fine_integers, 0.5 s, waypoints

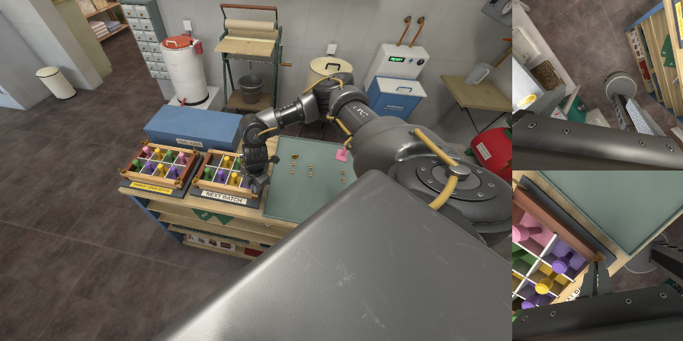R 441 -279 954, 1 0 -100, -99 -11 -1, 4. L 414 481 1359, 0 0 -100, 0 -100 0, 110. Base. Head -36 53. Camera 110 -44 1607, 49 -36 -80, -59 -81 0
44084,-27928,95429,-23368,20964,-105,425,41430,48067,135908,-31413,1,3,11000,0,0,0,-6305,9208

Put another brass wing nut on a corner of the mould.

44015,-27860,95317,-8396,30194,-108,38,41421,48069,135867,-31416,2,4,11000,-4,-1,4,-6301,9208
